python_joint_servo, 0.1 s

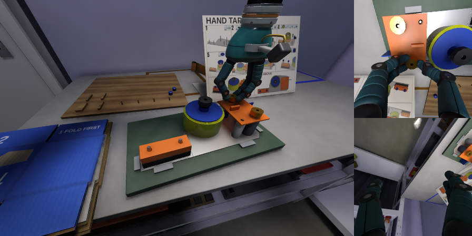R joints 96 86 -66 141 92 -91 8, 343 -250 275, 32 -12 -94, 35 94 0, 126, tips 0 -75 146, 12 74 147, -12 74 147. L joints 90 32 -82 78 -90 80 -169, 503 41 99, 1 1 -100, -61 79 0, 15, tips 0 16 145, 12 -15 146, -12 -18 146. Torso joints 488. Base. Head 28 40. Camera 183 40 255, 68 36 -64, 47 -88 0
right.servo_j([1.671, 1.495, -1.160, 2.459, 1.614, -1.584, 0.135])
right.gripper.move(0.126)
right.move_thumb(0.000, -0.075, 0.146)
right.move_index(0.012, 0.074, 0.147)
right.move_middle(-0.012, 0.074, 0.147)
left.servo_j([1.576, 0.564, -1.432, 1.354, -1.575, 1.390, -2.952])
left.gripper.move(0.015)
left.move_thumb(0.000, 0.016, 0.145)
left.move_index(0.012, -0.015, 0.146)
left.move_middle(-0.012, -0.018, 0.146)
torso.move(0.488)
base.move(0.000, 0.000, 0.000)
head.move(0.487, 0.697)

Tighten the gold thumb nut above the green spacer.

right.servo_j([1.671, 1.494, -1.160, 2.458, 1.614, -1.584, 0.136])
left.servo_j([1.576, 0.564, -1.431, 1.351, -1.575, 1.390, -2.952])
left.gripper.move(0.000)
left.move_thumb(0.000, 0.008, 0.142)
left.move_index(0.012, -0.008, 0.144)
left.move_middle(-0.012, -0.011, 0.144)
head.move(0.487, 0.696)
